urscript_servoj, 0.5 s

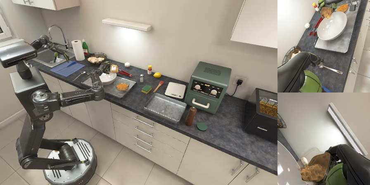R joints 83 16 -93 88 -4 -44 73, 644 89 166, 74 17 -65, 47 55 69, 73, tips 16 4 125, 21 91 126, 4 91 126, -13 91 122, -28 87 110. L joints 107 96 -71 124 103 -92 13, 314 379 238, -14 4 -99, -94 31 14, 96, tips 15 12 123, 21 -106 124, 4 -106 125, -13 -107 122, -28 -104 102. Torso joints 445. Base. Camera 63 -1079 911, 49 60 -63, 77 -63 1
servoj([1.4481, 0.2797, -1.6259, 1.5375, -0.0719, -0.7758, 1.2729]) # right
rq_move(62) # right
set_thumb([0.016, 0.004, 0.125]) # right
set_index([0.021, 0.091, 0.126]) # right
set_middle([0.004, 0.091, 0.126]) # right
set_ring([-0.013, 0.091, 0.122]) # right
set_little([-0.028, 0.087, 0.110]) # right
servoj([1.8696, 1.6744, -1.2471, 2.1653, 1.7998, -1.6043, 0.2254]) # left
rq_move(0) # left
set_thumb([0.015, 0.012, 0.123]) # left
set_index([0.021, -0.106, 0.124]) # left
set_middle([0.004, -0.106, 0.125]) # left
set_ring([-0.013, -0.107, 0.122]) # left
set_little([-0.028, -0.104, 0.102]) # left
set_torso([0.445])
set_base([0.000, 0.000, 0.0000])

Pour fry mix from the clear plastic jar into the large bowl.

servoj([1.5360, 0.2007, -1.7420, 1.5690, -0.1356, -0.9181, 1.1030]) # right
rq_move(102) # right
set_thumb([0.017, 0.037, 0.120]) # right
set_index([0.021, 0.073, 0.125]) # right
set_middle([0.005, 0.081, 0.125]) # right
set_ring([-0.013, 0.088, 0.122]) # right
servoj([1.8739, 1.6688, -1.2411, 2.1604, 1.8038, -1.6135, 0.2280]) # left
set_torso([0.442])
set_base([0.000, 0.000, 0.0002])
